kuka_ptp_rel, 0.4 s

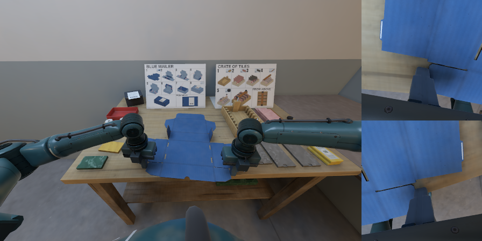R joints 96 44 -110 117 87 -76 72, 387 -168 12, -2 -3 -100, 1 -100 3, 0. L joints 62 49 -70 119 73 -97 67, 383 184 12, 0 1 -100, 1 -100 -1, 0. Torso joints 332. Base. Head 6 37. Camera 115 9 454, 79 8 -60, 10 -99 0

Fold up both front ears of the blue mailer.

R: PTP_REL {A1 1.31, A2 0.07, A3 1.15, A4 0.59, A5 1.64, A6 -1.43, A7 0.18}
R: GRIP(0.4)
L: PTP_REL {A1 1.37, A2 -0.34, A3 1.04, A4 0.69, A5 1.75, A6 -1.74, A7 0.87}
